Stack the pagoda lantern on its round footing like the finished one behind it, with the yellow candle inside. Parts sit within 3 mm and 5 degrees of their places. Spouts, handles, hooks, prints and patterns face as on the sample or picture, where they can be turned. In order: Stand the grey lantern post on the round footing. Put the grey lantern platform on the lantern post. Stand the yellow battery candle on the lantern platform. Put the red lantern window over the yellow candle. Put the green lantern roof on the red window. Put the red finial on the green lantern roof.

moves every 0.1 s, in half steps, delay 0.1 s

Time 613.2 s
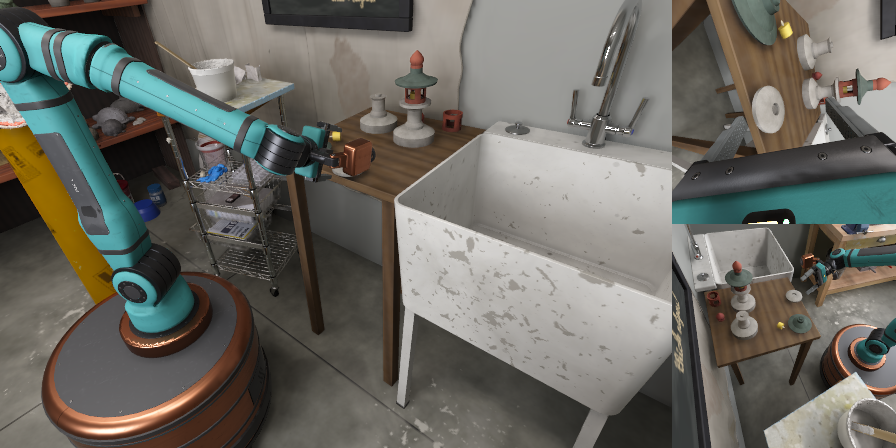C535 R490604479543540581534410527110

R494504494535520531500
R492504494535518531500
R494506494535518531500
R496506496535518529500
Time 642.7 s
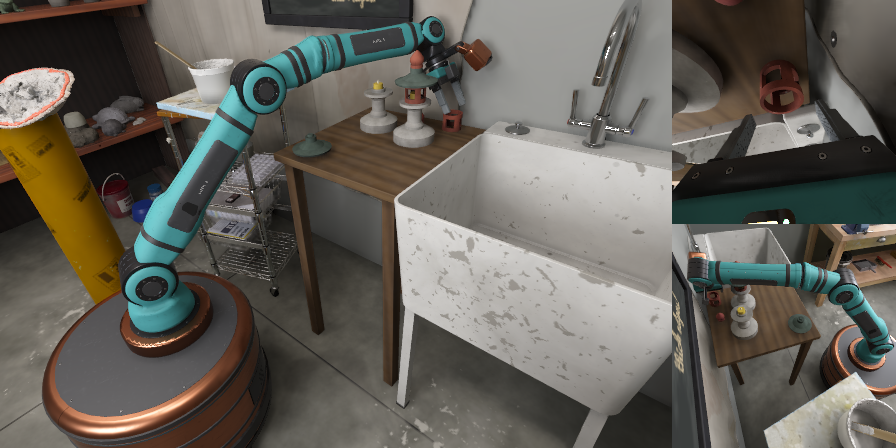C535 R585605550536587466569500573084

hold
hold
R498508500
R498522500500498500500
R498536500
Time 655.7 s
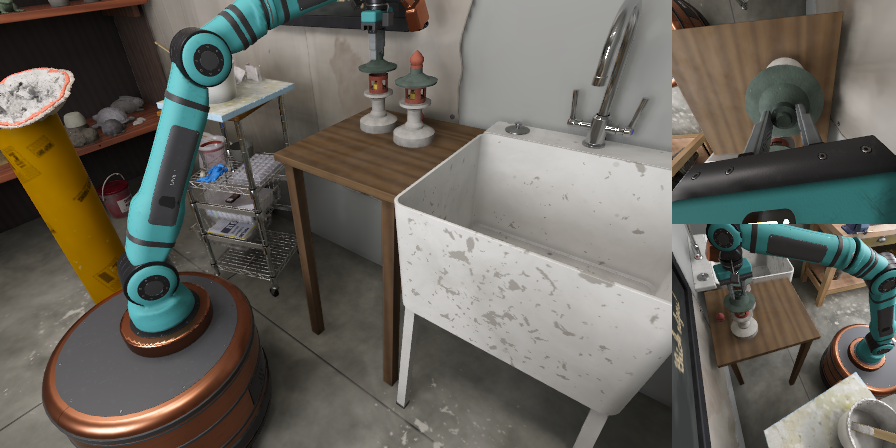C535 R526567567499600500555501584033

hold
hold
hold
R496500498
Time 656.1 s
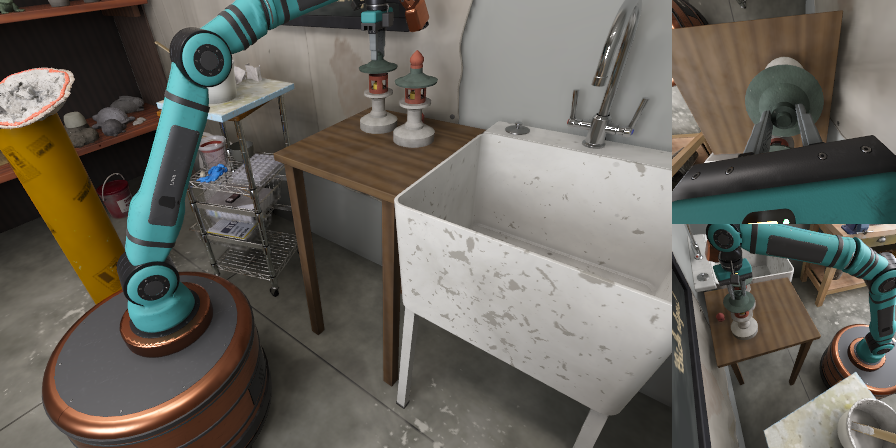C535 R527567567500600500555501584033

R496504498
R496508498
R498512500
R498514500
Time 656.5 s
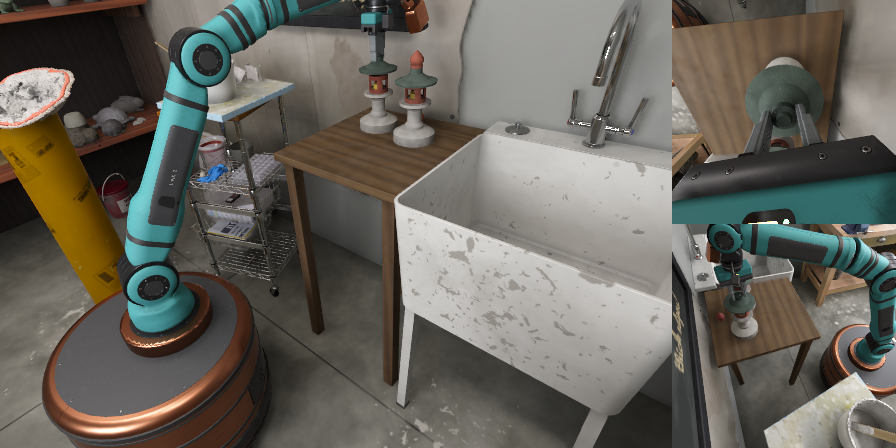C535 R526569567500600500555501584033

R498514500
R496510498
R496506498
hold
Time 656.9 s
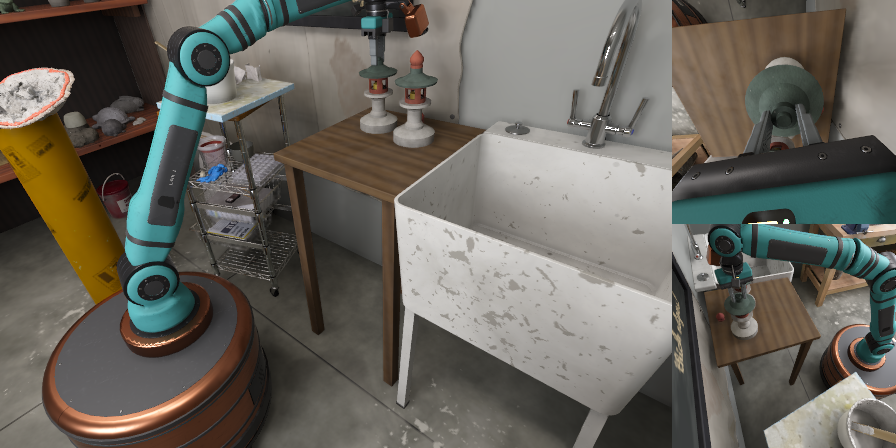C535 R526571566500600500555501584033

hold
hold
R500498500500500500521
hold
R498498500
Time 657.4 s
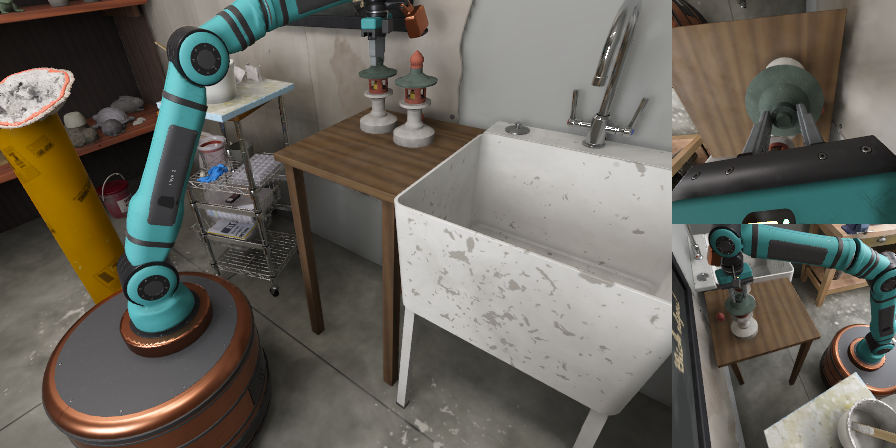C535 R526571566499600500555501584054

hold
R496496500
R498486500
R502476500
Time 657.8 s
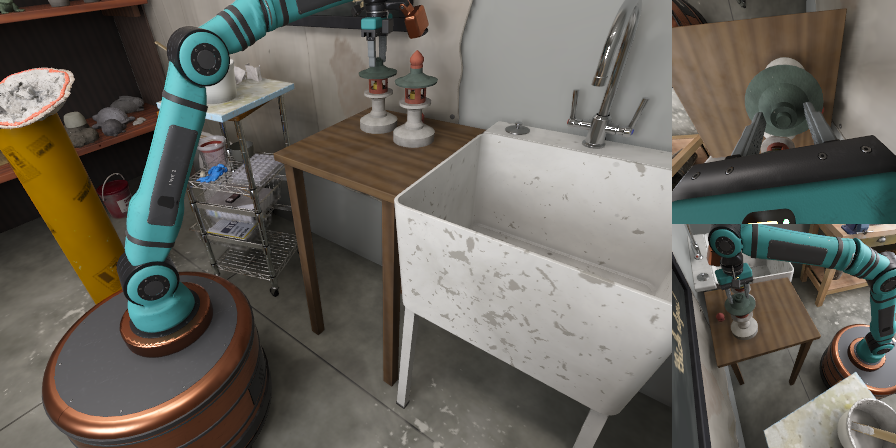C535 R526571567499600500555501584054

R520468497
R542470495500500500509
R578484491
R608504492
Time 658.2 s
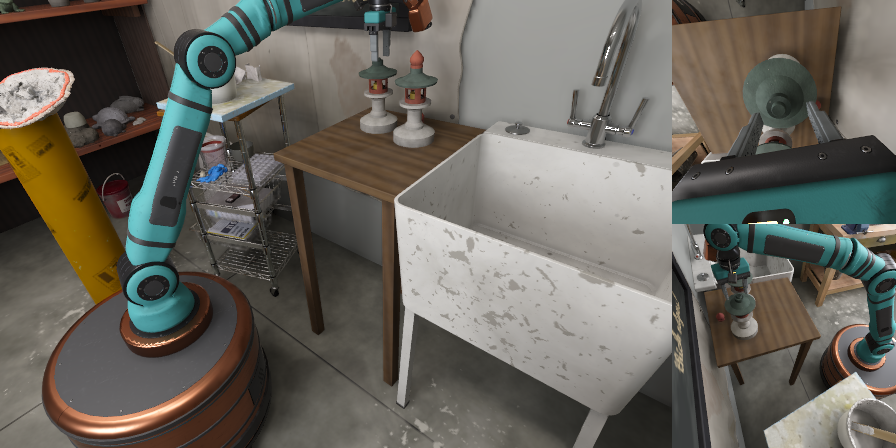C535 R530567566500600500555501584063

R622526496502500502500
R620548504
R601572512502500504500
R577594521502504504500
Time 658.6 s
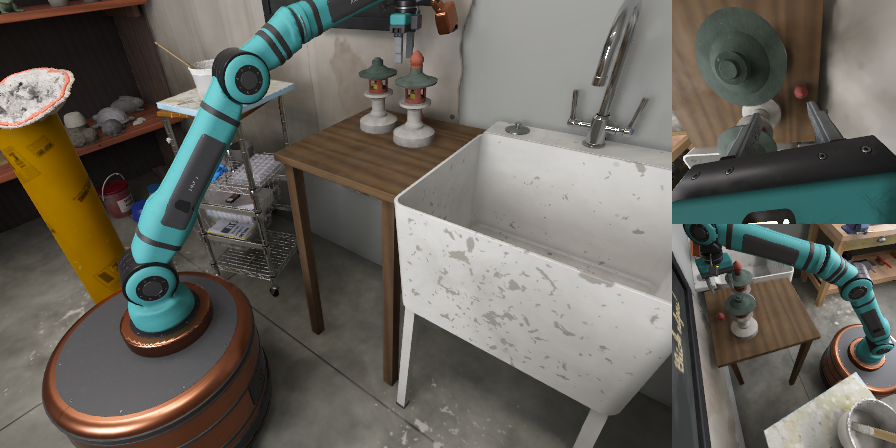C535 R549571566498600500555501584063

R551614522504510504500
R531626519504518502500
R518632509504522502500
R514628503502524502500
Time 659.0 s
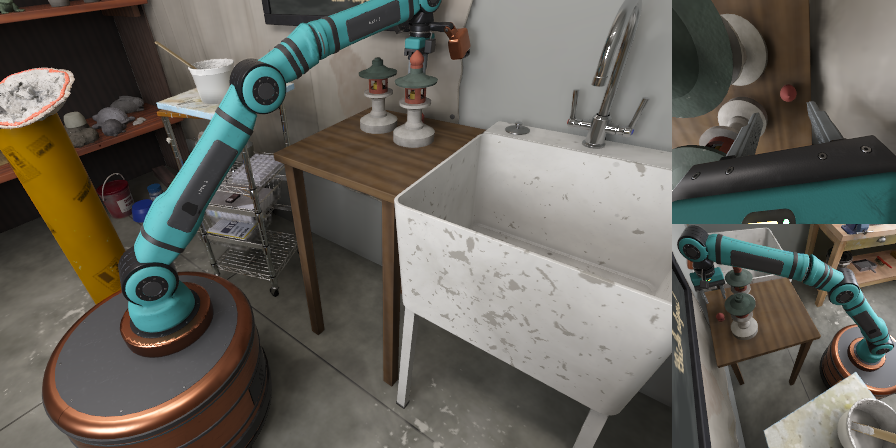C535 R558592569496600503561500579063

R512606500500520500500
R508576498500514500500
R504540498
R500516498
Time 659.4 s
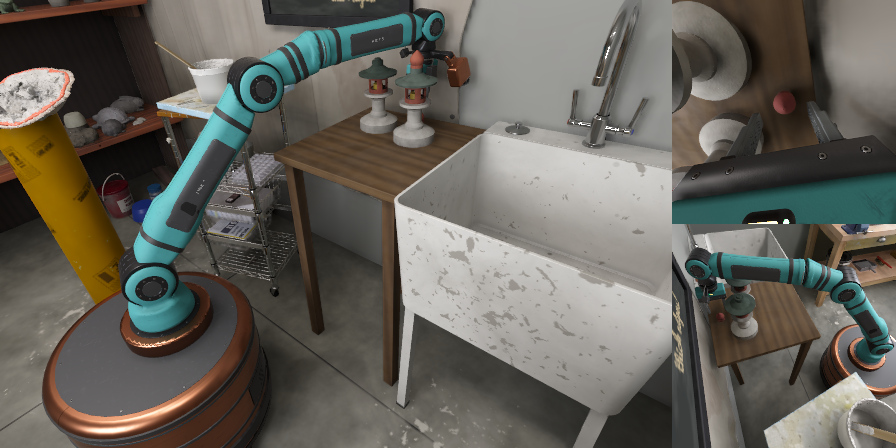C535 R560607569496600503568501574063

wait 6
R496496500
hold
hold
R496506500
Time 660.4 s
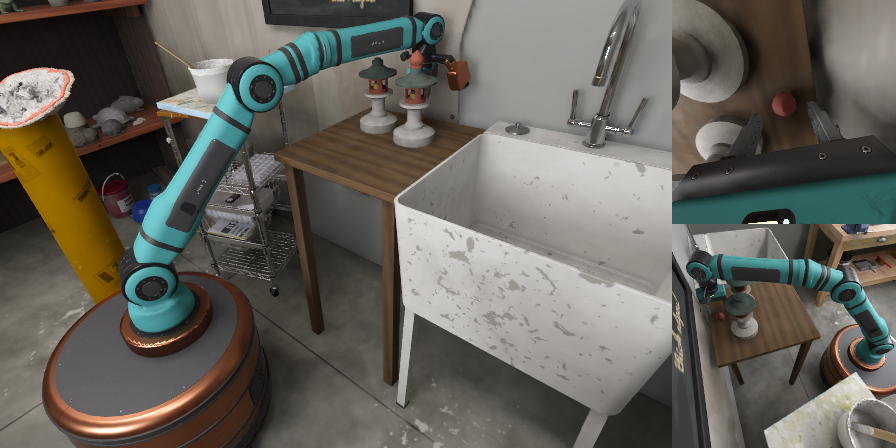C535 R560608569496600503568500573063

R496518500
R496532500
R496540500
R496544500
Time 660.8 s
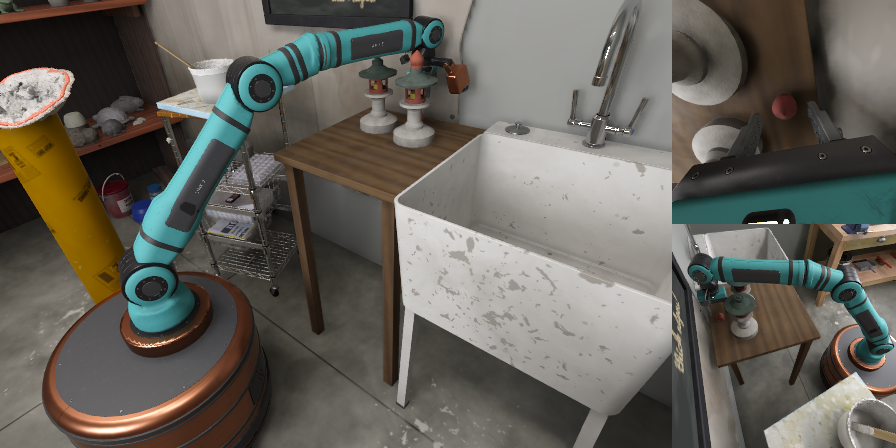C535 R560612569496600503568500573063

R496540500
R498530500
R498520500
hold
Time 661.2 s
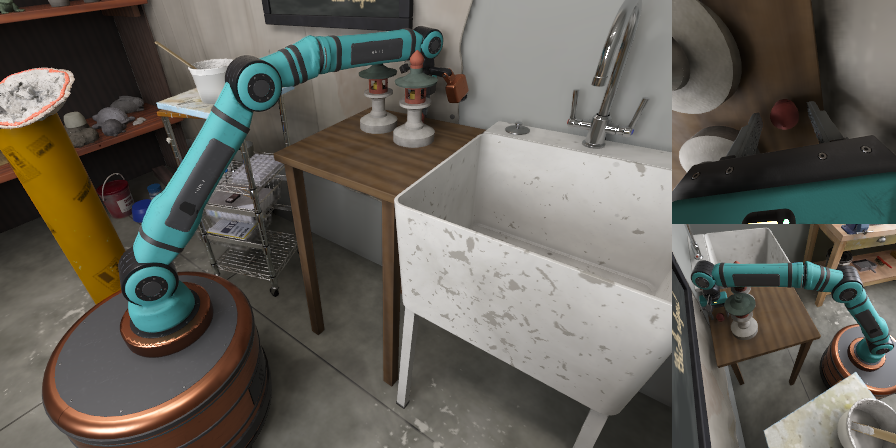C535 R560618569496600503568500573063

hold
hold
R498496500500502498465
hold
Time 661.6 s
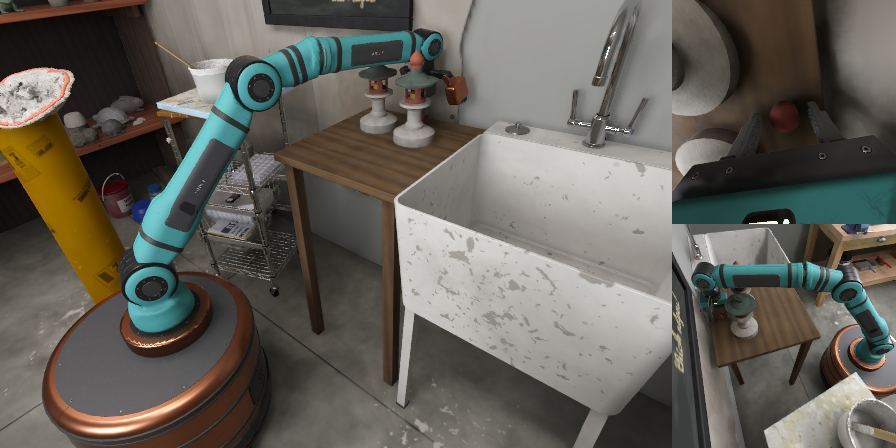C535 R560619569496600503568500573059

hold
R496498500500500500500
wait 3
R498480500
R496460500
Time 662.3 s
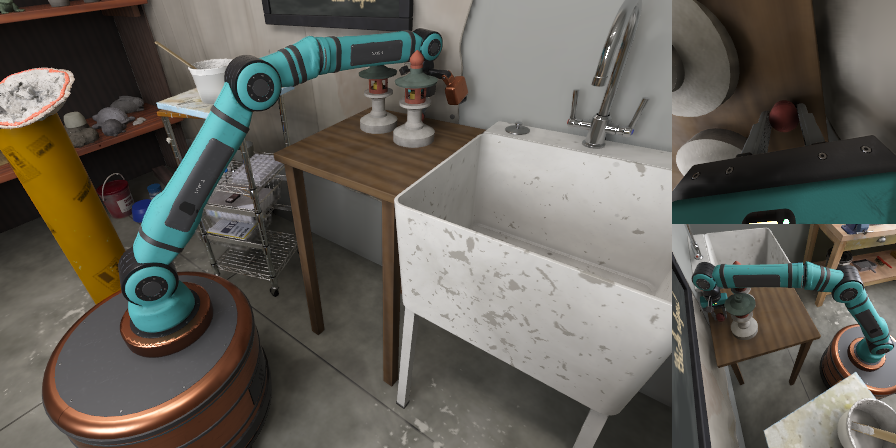C535 R560619569496600503568500573037

R494422502
R490392502
R484366501
R480354497
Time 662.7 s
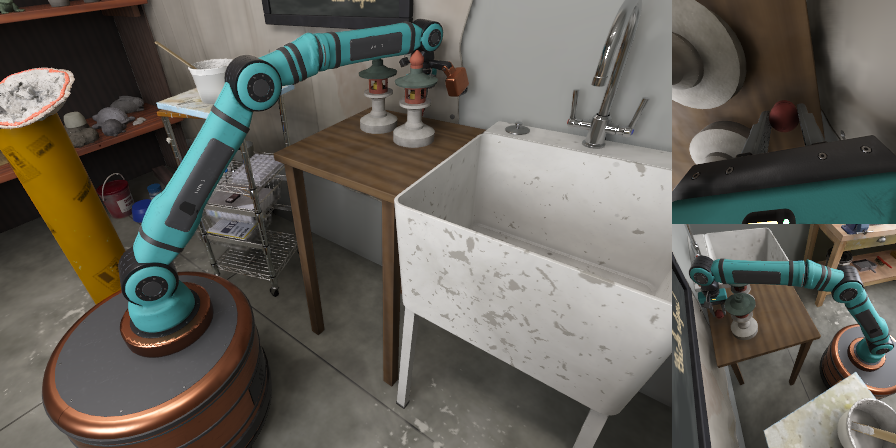C535 R560610569496600503568500573037

R472350491
R464352487
R451356484
R437362484
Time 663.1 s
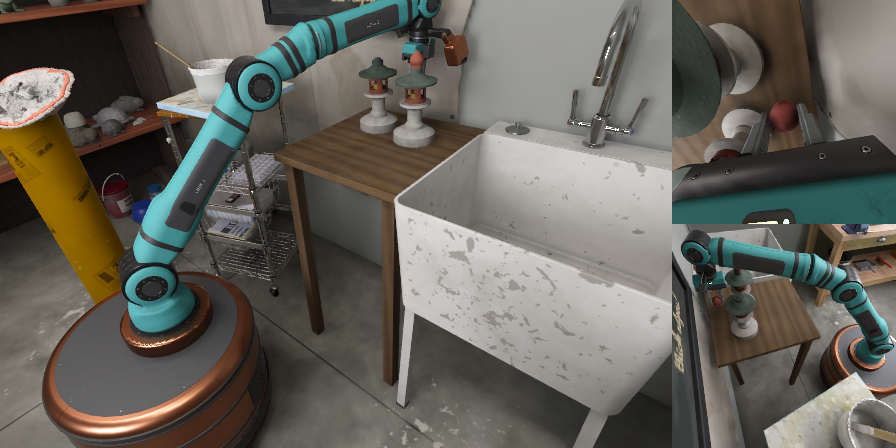C535 R555585568497600503568500573037

R419374485
R404390489
R388418496
R382446504
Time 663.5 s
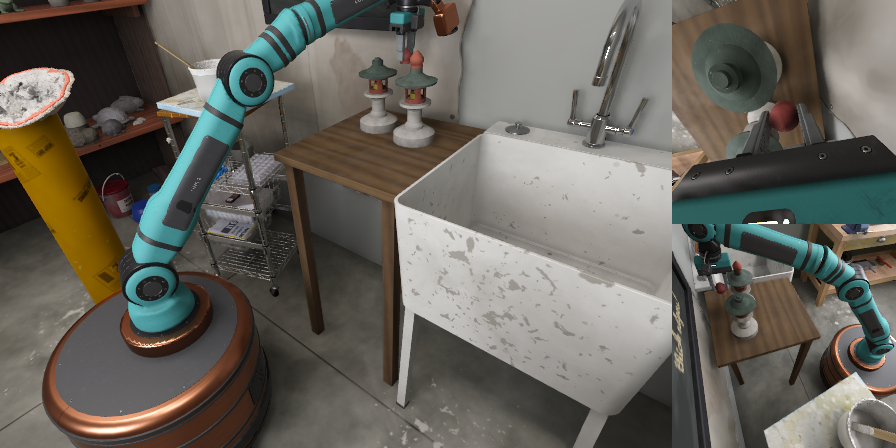C535 R543565566496600503568500573037

R396476506
R420494503
R454504500
hold
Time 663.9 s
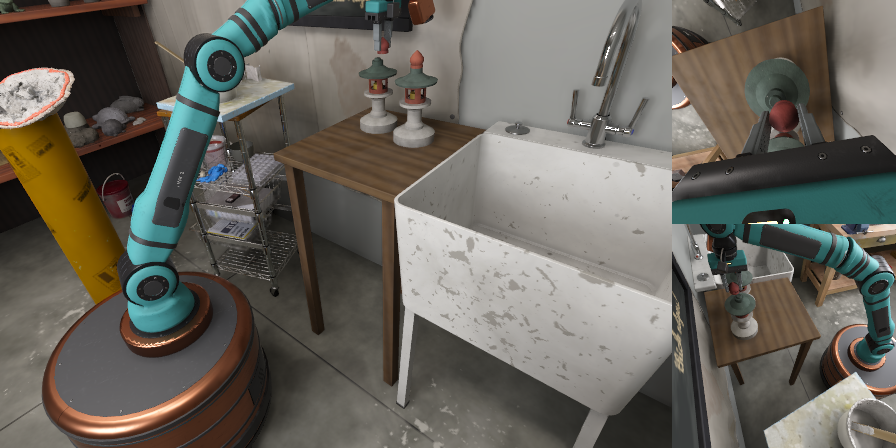C535 R529561567496600503568500573037

hold
R496498498
hold
hold
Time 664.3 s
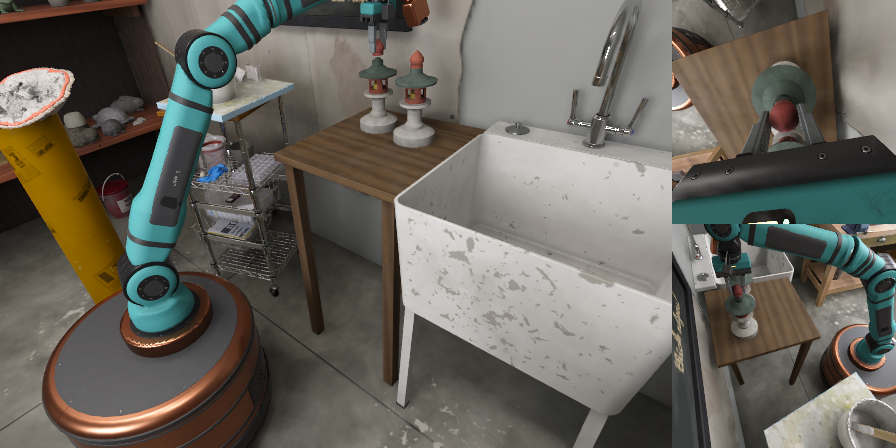C535 R526562567496600503568500573037

R498500498
R498504500
R496510500
R496512500
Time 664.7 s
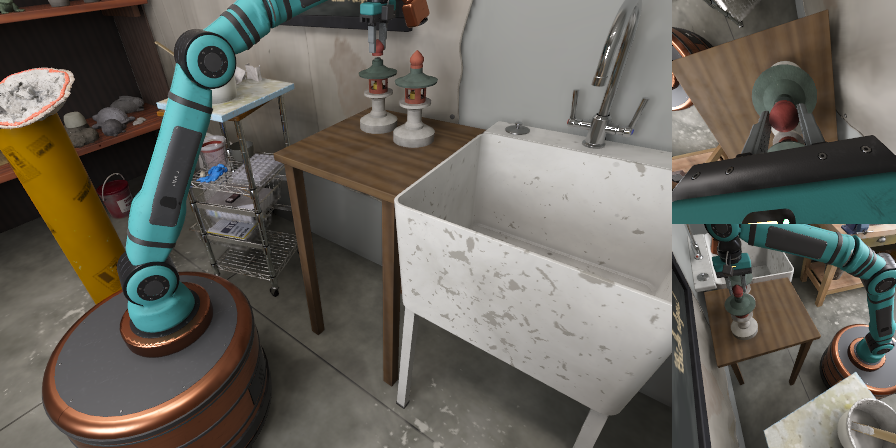C535 R526562567496600503568500573037

R496514498
R498512498
R498510498
hold
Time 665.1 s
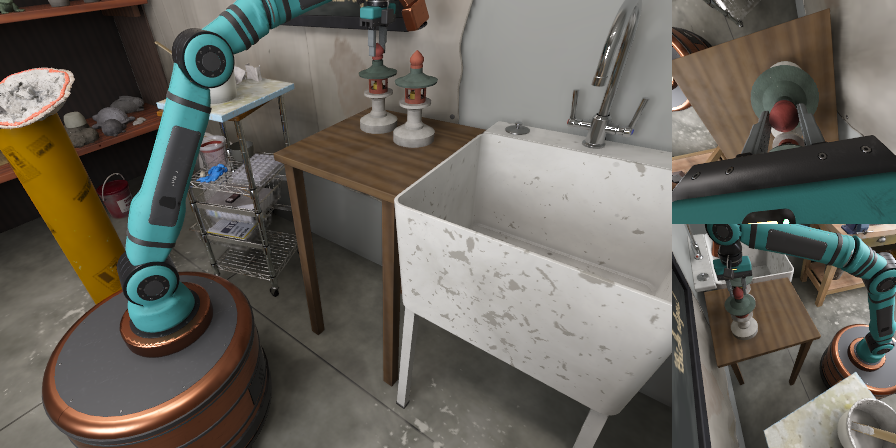C535 R526565567496600503568500573037

hold
hold
R496498500500500500522
hold
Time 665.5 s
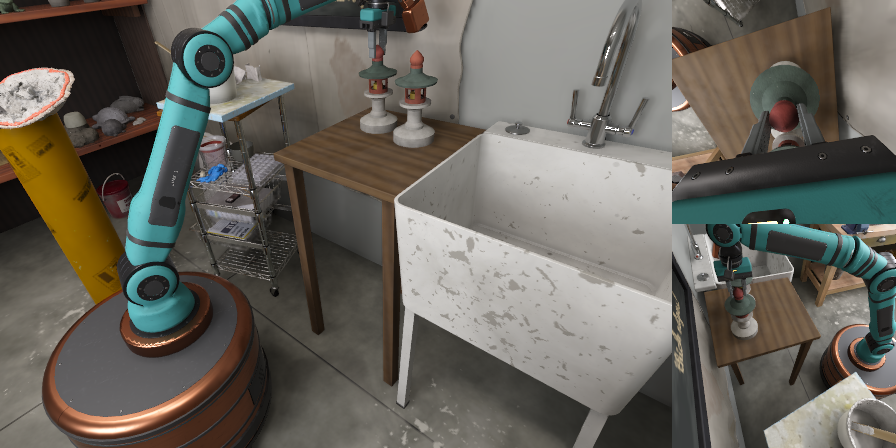C535 R526566567496600503568500573043

hold
hold
R498496498
R498486498
R498472498
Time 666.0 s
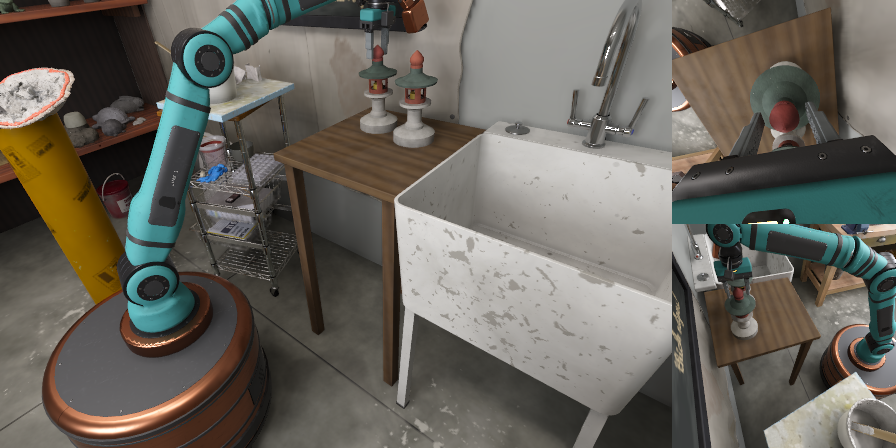C535 R526565567496600503568500573059

R494450498
R488432494500500500531
R471428481
R453430468
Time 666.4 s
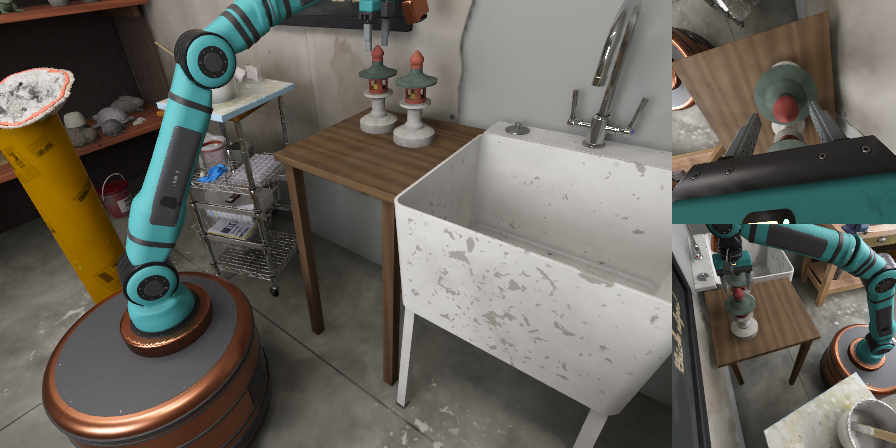C535 R525557566496600503568500573089

R430442450
R412454439
R406468435
R406480437
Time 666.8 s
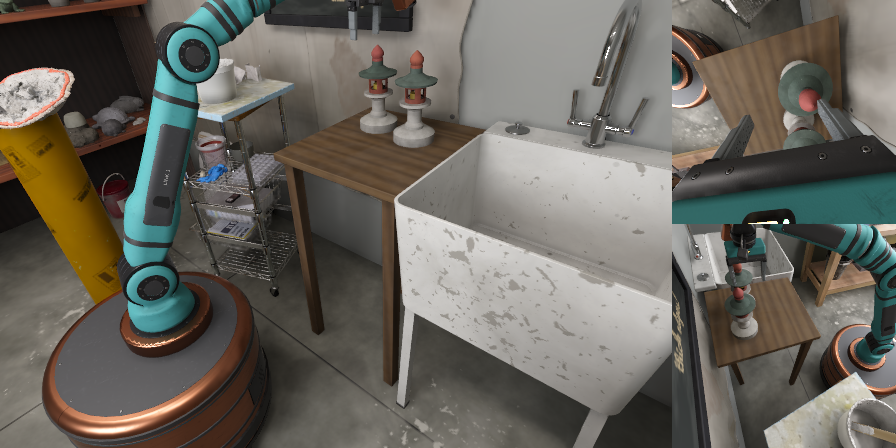C535 R513549557496600503568500573090

R424488451
R445492466
R467494481
hold
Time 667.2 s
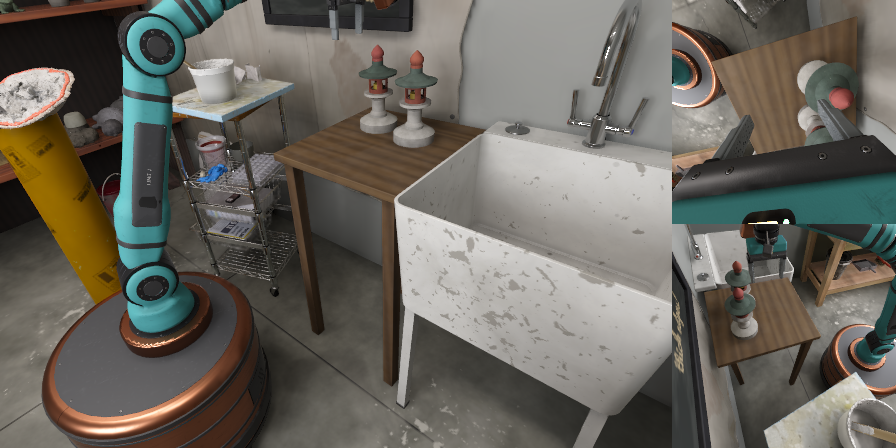C535 R503548551496600503568500573090

hold
hold
hold
hold
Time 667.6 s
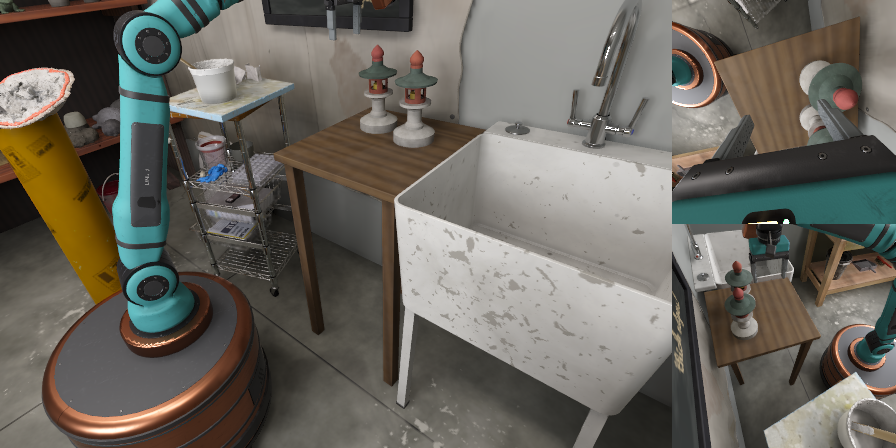C535 R502548551496600503568500573090

hold
hold
hold
hold
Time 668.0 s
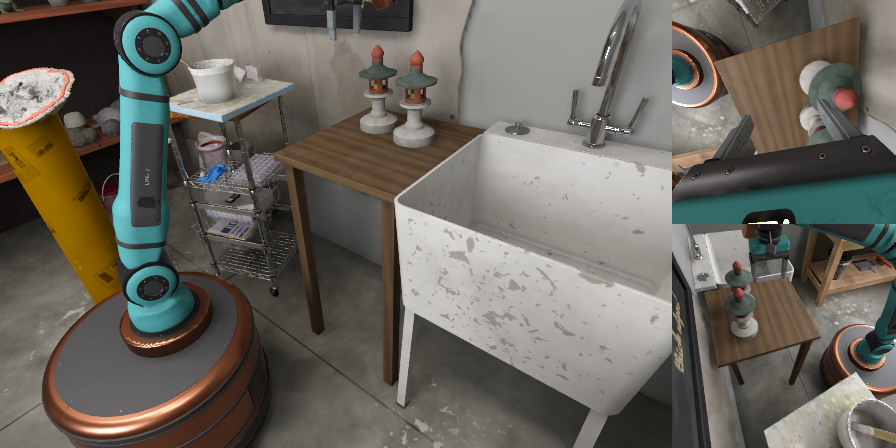C535 R502548550496600503568500573090

hold
hold
hold
hold
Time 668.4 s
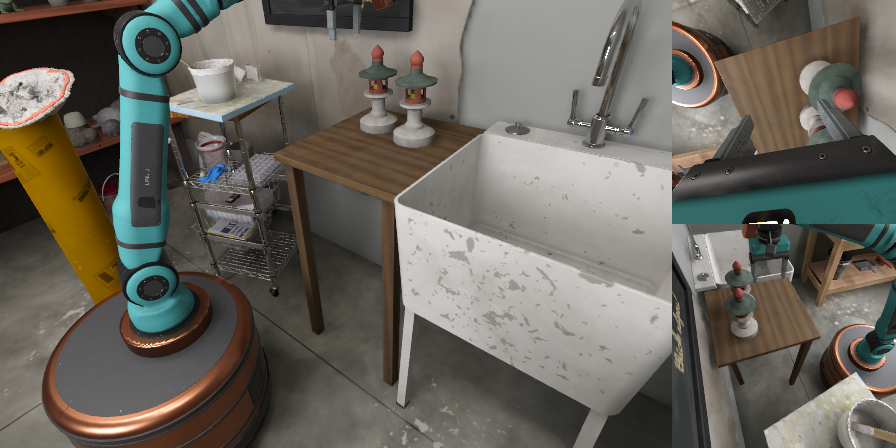C535 R502548550496600503568500573090

done
